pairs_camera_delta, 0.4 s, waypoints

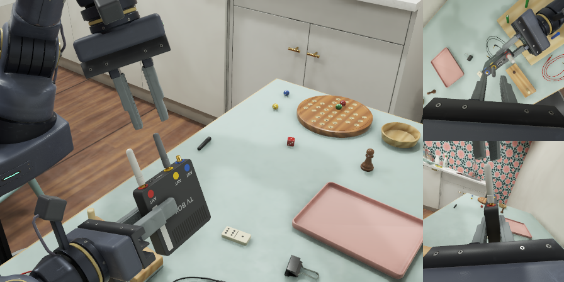R -69 90 654, 60 -42 68, 74 -3 -67, 20. L -83 -34 643, 30 91 29, -95 32 -1, 25. Camera 606, 0 -83 -55

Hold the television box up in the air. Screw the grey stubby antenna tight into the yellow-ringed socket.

R: position x=+0 y=+0 z=+0 rotation rx=+0.2 ry=+0.2 rz=-0.1 grip=-20 | L: position x=-9 y=-24 z=-8 rotation rx=-3.5 ry=-10.9 rz=-3.5
